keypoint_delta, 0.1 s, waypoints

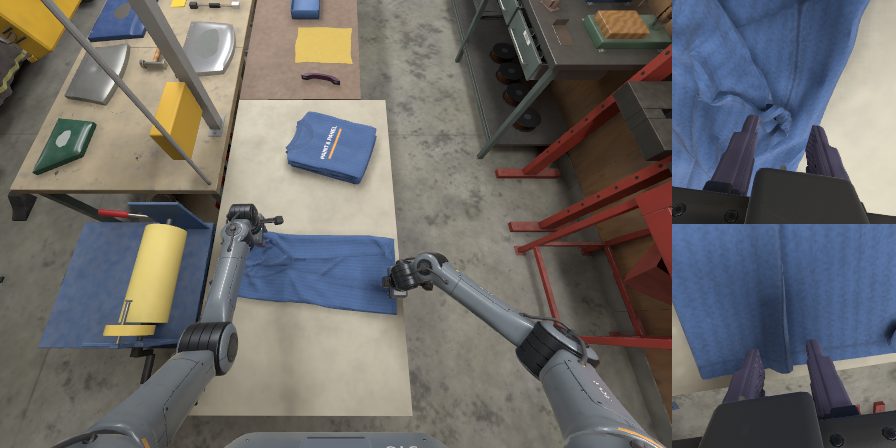R 194 940 129, 0 100 0, 0 0 100, 40. L -269 910 299, 0 100 1, -1 -1 100, 45. Base. Head 0 69. Camera 980, 0 93 36, 100 0 0

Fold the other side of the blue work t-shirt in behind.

R500503500501499500501499500 L496501495493500494509500505 B500500500 E497500
